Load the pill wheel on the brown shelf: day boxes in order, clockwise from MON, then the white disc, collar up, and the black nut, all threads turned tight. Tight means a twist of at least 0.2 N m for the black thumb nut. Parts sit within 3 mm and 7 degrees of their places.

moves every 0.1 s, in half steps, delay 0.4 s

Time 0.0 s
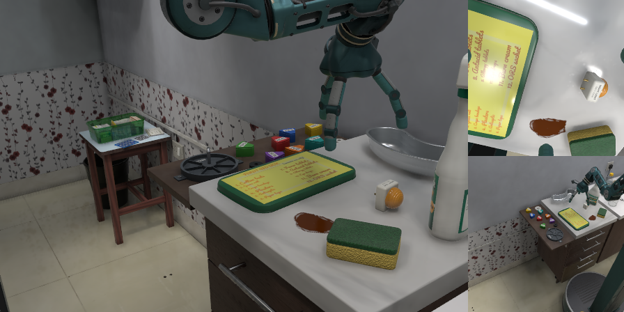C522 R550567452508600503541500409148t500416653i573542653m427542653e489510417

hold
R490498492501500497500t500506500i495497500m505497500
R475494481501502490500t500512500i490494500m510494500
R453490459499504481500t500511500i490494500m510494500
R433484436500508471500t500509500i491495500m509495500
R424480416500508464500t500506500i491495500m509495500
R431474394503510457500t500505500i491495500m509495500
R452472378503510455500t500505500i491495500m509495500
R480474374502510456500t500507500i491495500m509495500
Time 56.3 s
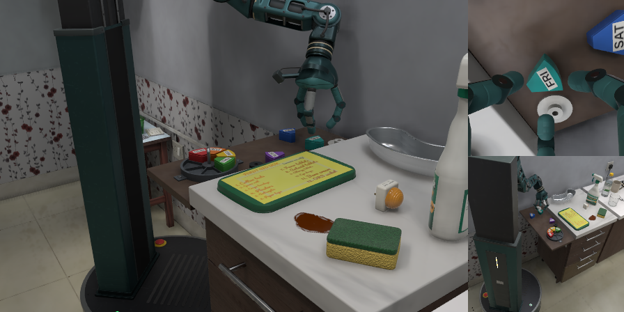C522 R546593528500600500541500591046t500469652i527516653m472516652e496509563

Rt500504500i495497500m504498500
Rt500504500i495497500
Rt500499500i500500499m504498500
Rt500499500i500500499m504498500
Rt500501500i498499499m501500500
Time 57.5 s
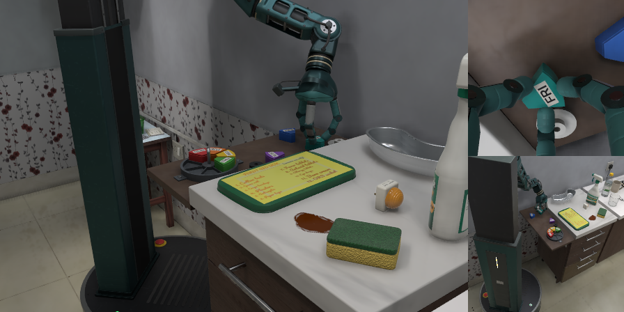C522 R546598528500600500541500591027t500477652i518510652m481511652e499507562

R474452486494534480500t500509497i488494495
R464460482493552470500t500510496i487493494m511494495
R452476475493570459500t500511495i486492493m512493494
R443492469494584452500
R439500465500590449500t500507497i489495495m508495496
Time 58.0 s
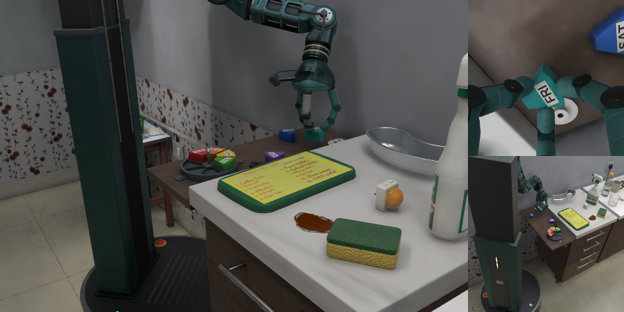C522 R545591527505600498549499587027t500477652i518510652m481511652e493511564

R439502465505588449500t500505498i492497497m505497498
R442502465509586450500
R442502465515584453500
R442500465521582456500
R442500465527580459500i492497496
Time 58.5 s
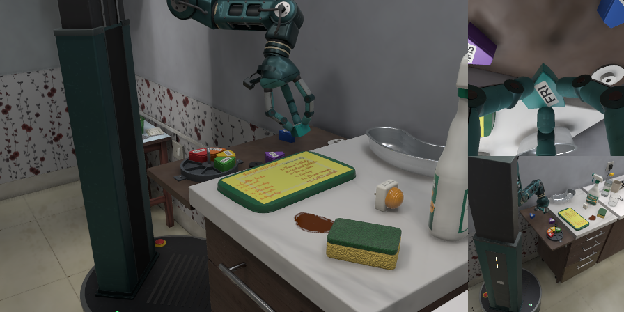C522 R531586518539589477590469530027t500477652i518510652m481511652e467520569

R443502464532578464500i492497496
R443500464537578469500i492497496
R443500464542578474500i491497497
R446500464546578478500i491497497
R446500461552580481500i491497497
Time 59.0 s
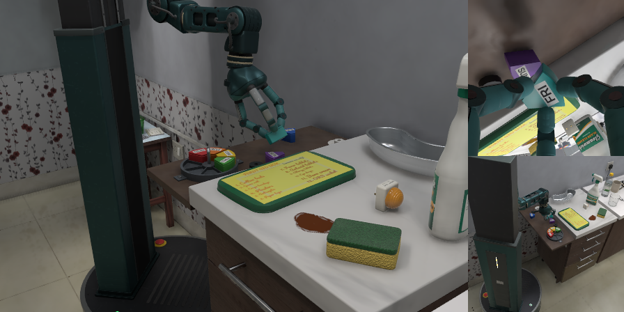C522 R516586509548579461567439458027t500477652i518510652m481511652e457521573

R446500461555580487500i491497496
R446500461559580494500i491497496
R446500461564582498500i491497496
R445500459564584504500i491497497
R446502461564584509500i491497497
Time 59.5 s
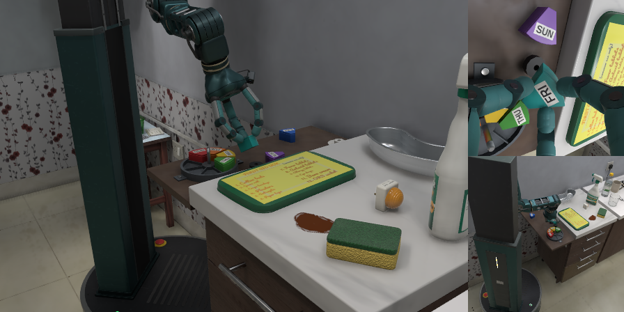C522 R502586500537586464511458410027t500477652i518510653m481511652e458521567

R454502466557574511500i491498496
R463500472547560512500i491497496
R473502482533540510500i491498496
R484500490518524507500i491498496
R491500497509512503500i491498496
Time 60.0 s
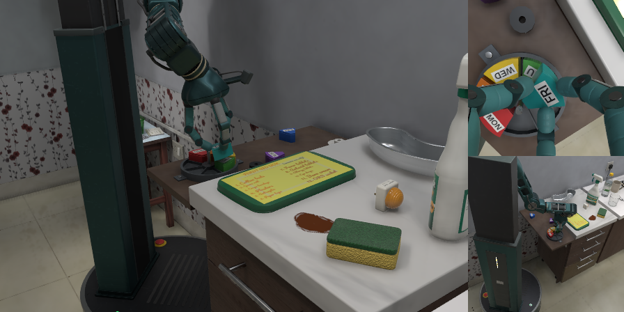C522 R488587491519598496442508419027t500477652i518510653m481511652e458515544

Ri491498497m506496498
Ri491498497
R503502500499500501500i491498497
Rt500505498i491498496
R500500500i491498496m506496497
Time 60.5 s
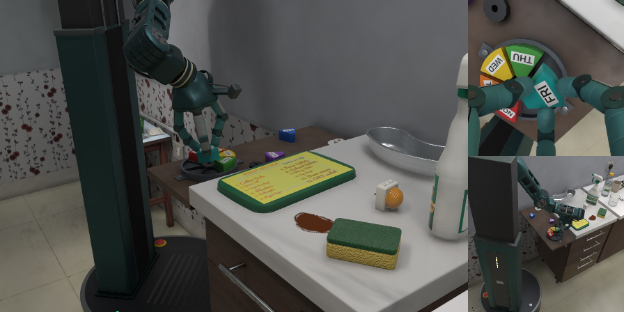C522 R482587488515598513422520441027t500477652i518510652m481511652e456508530

Ri491498496m506496497
R500502500i491498497m506496497
R503510500500500503500i491498497
R506518500497498506500i491498497
R506522500497498506500i491498496
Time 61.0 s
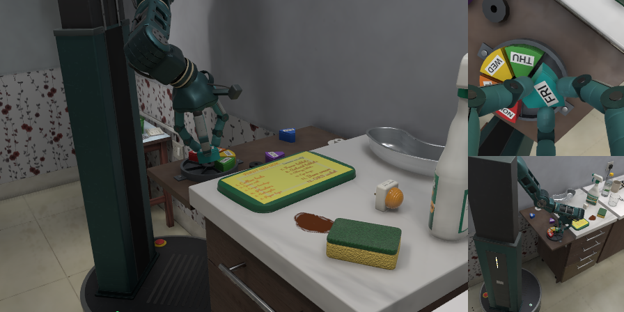C522 R483587488514598513422519441027t500477652i518510652m481511652e456508531

R501524499i491498496
R500522500i491498496
R499518501i491498497
R497512500i491498497
R499508499i491498497m506496497
